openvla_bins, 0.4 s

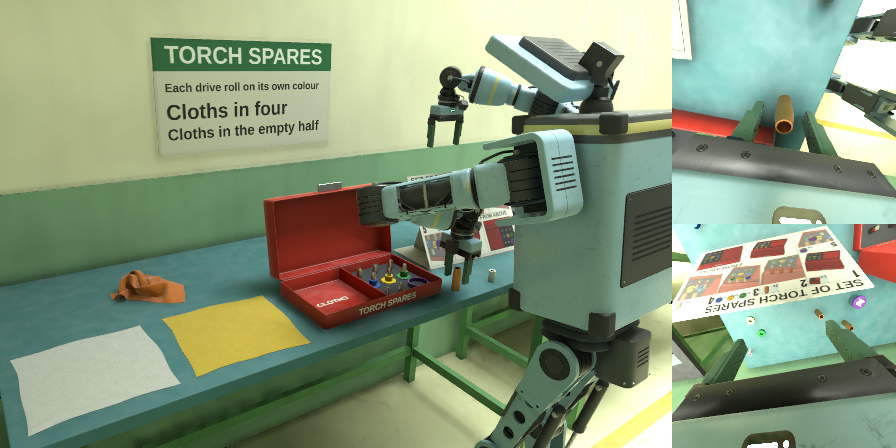R 355 -270 1765, -5 94 33, -82 16 -56, 110. L 343 147 1520, -4 94 33, 57 30 -76, 55. Base. Camera 665, 4 -95 -32

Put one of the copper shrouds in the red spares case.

128 128 128 128 128 128 255 128 133 130 128 128 128 128 128 128 128
